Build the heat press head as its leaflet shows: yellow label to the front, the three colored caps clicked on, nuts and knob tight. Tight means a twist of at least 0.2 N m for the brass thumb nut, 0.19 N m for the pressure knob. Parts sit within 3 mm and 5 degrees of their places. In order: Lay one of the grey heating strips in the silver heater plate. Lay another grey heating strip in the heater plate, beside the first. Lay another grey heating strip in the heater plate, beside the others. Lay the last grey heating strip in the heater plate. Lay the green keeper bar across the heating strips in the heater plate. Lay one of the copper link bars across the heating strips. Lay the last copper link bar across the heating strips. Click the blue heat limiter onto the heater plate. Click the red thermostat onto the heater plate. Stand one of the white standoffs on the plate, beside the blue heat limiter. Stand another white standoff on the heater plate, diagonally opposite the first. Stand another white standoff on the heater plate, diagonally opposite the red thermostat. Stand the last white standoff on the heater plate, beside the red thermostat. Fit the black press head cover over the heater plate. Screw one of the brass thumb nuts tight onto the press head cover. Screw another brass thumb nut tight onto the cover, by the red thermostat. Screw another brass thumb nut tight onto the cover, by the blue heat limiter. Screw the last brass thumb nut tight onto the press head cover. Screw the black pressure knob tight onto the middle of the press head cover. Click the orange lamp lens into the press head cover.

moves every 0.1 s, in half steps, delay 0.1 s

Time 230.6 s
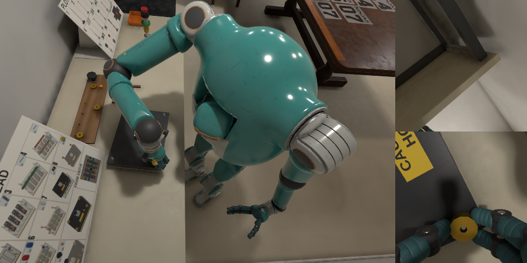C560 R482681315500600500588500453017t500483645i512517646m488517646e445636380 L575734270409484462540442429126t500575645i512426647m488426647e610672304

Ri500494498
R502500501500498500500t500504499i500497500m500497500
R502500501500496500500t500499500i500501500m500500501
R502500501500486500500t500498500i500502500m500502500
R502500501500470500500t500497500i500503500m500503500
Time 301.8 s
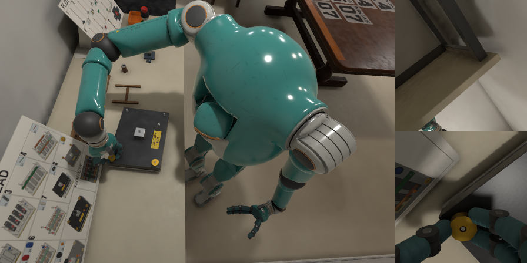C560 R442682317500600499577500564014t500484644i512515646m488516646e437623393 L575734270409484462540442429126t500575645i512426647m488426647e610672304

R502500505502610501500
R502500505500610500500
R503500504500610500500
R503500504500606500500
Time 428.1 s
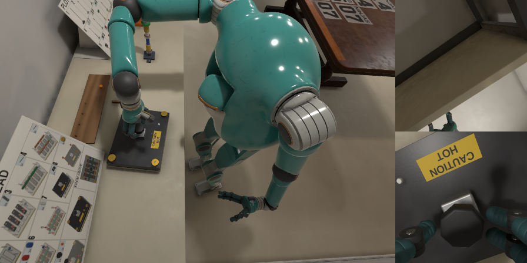C560 R464670345500600500467500406048t500467645i512532647m488532647e454601418 L561734287402484487520442421126t500575645i512426647m488426647e604672310

hold
hold
hold
Rt500505500i500494500m500495500
hold
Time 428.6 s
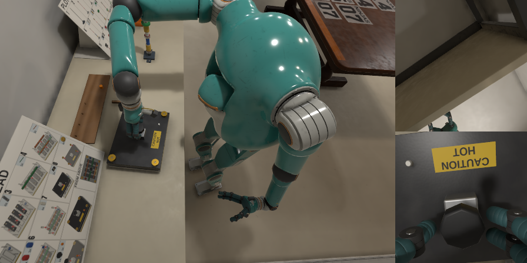C560 R464670345500600500489500401048t500467645i512532647m488532647e454601418 L561734287402484487520442421126t500575645i512426647m488426647e604672310

Rt500505500m500495500
Rt500501500i500498500m500499500
Rt500507498i500494498m500495499
Rt500515495i500488496m500489497
Rt500519494i500484496m500485496
Ri500486496m500487496
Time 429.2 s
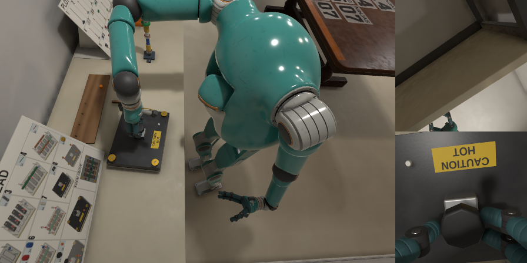C560 R464670345500600500488500401035t500474645i512526646m488526646e454601418 L561734286402484487520442421126t500575645i512426647m488426647e604672310

R500500500500510500500t500516495m500488497
R500500500500526500500t500515495m500489497
R498500499500554500500t500514496i500488497m500490497
R498500499500588500500t500513496i500489497
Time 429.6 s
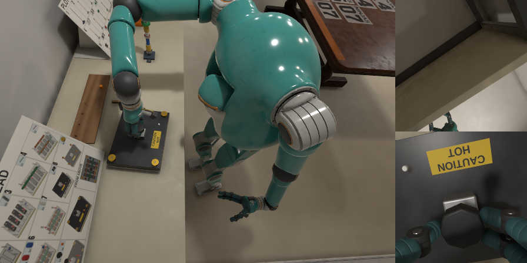C560 R464670345500600500474500403034t500474645i512526646m488525646e454601418 L561734287402484487520442421126t500575645i512426647m488426647e604672310

R498500499500608500500m500491498
R498500499500614500500t500512497i500490498
R498500499500616500500
R497500501502616501500m500492498
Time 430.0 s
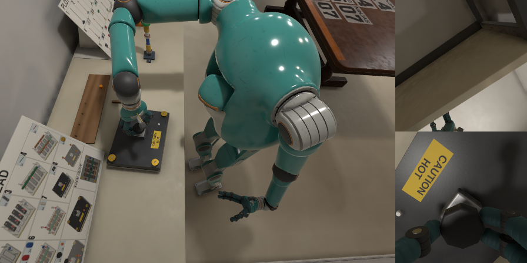C560 R464670345500600500413500451035t500473645i512525646m488525646e454603419 L561734287402484487520442421126t500575645i512426647m488426647e604672310

R497500501502616501500i500491498
R497500501500618500500t500512497i500492498m500493499
R497500501499616502500t500511497i500493498m500494499
R497500501501616503500
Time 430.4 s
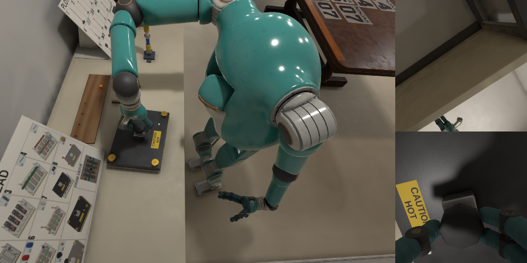C560 R464670344500600500410500544035t500473645i512525647m488525646e454606419 L561734286402484487520442421126t500575645i512426647m488426647e604672310

R496500503502616501500t500510497i500494498m500495498
R496500503500616500500m500495499
R496500503502616501500t500509498i500495499m500496499
R496500503502616501500t500510497
